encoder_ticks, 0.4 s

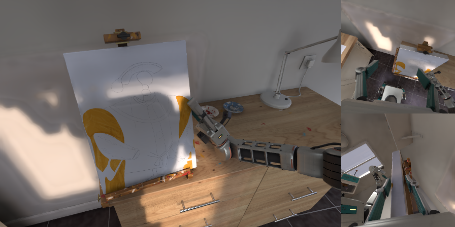R joints 49 42 -80 75 -106 -103 95, 569 -203 286, 15 57 81, 95 14 -28, 48. L joints 149 21 -96 93 -104 117 -144, 467 95 588, 51 4 -86, 8 -100 0, 122. Torso joints 341. Camera 124 -23 602, 77 -21 -60, -26 -96 0
2601,2525,1138,2905,844,877,3126,48,3743,2290,956,3107,864,3385,405,122,341

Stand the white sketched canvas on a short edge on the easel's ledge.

2603,2531,1160,2851,856,836,3202,62,3743,2290,956,3107,865,3385,405,122,341
